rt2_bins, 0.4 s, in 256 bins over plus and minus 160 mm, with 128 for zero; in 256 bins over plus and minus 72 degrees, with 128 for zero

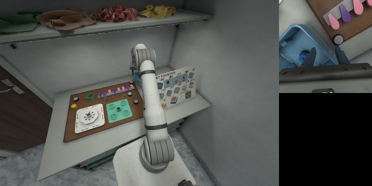R 714 -172 122, -4 2 -100, 54 84 0, 51. Base. Camera -4 117 706, 61 -28 -74, -41 -91 0

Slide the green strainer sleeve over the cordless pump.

0 127 218 130 127 127 131 85 128 128 128
